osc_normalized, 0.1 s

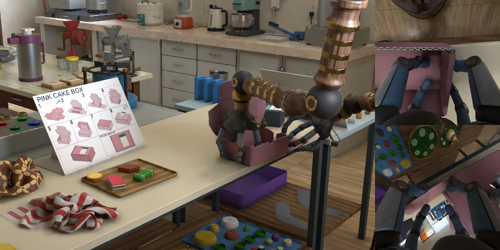R 487 -161 31, 69 45 -57, 46 34 82, 66, tips 0 -43 179, 43 0 179, 0 43 179, -43 0 179. L 552 110 22, 1 5 -100, -68 74 3, 59, tips 0 40 178, 40 0 178, -1 -39 178, -40 0 179. Base. Camera -624 1669 734, 65 -70 -29, -74 -68 0

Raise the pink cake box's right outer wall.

[-0.007, 0.021, 0.062, -0.051, -0.008, 0.093, 0.32, 0.000, 0.000, 0.000, 0.000, 0.000, 0.000, 0.000, 0.000, 0.000, 0.000, 0.000, 0.000, -0.002, 0.000, 0.001, 0.000, 0.000, 0.000, 0.45, 0.000, 0.000, 0.000, -0.043, -0.035, -0.015, 0.003, 0.020, -0.007, 0.024, 0.001, -0.009, 0.000, 0.000, 0.000]
